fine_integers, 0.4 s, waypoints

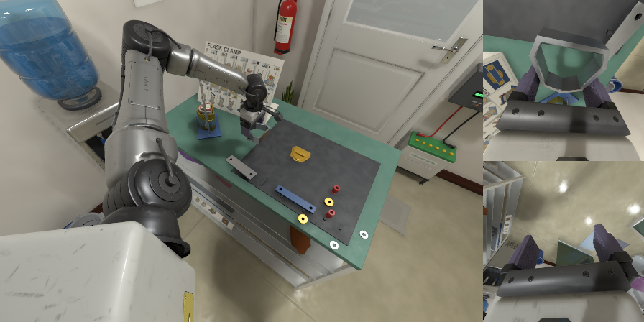R 479 -335 299, 0 0 -100, 0 -100 0, 94. L 283 647 134, 0 0 -100, -72 -69 -1, 75. Base. Head 83 53. Camera 169 74 676, 7 60 -80, 99 -12 0
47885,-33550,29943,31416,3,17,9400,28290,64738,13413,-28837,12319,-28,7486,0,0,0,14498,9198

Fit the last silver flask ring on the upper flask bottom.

47877,-33551,29933,31408,4,12,9400,13296,64204,15278,-30440,7754,1,6494,-1,-4,0,14482,9198
